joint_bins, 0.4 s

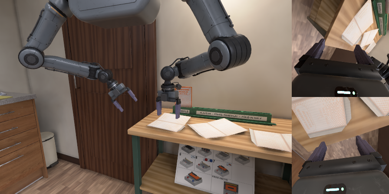R joints -23 28 -26 118 -65 -77 -62, 165 -164 902, 0 0 -100, -30 -95 0, 94. L joints -23 37 -30 118 -39 -36 -80, 215 79 929, 16 -55 -82, 22 -79 58, 94. Torso joints 636. Base. Camera -628 -314 1164, 93 31 -21, 31 -95 -3

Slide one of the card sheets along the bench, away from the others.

128 128 127 128 129 128 128 255 127 129 128 128 128 128 128 255 128 165 83 134
